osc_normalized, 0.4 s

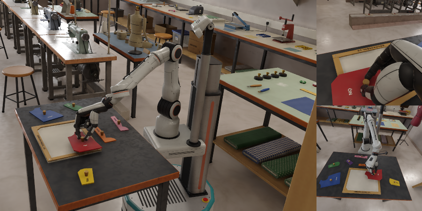R 607 258 869, 26 37 -89, 86 -50 4, 4, tips 22 48 176, 23 83 177, 9 63 92, -15 60 82, -31 59 74. Base. Camera 754 1751 1711, -31 -86 -40, -95 30 8

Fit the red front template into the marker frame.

[0.099, -0.142, 0.086, -0.001, 0.000, -0.298, 1.00, 0.000, 0.000, 0.000, 0.000, 0.000, 0.000, 0.000, 0.000, 0.000, 0.000, 0.000, 0.000, 0.000, 0.000, 0.000, 0.000, 0.000, 0.000]
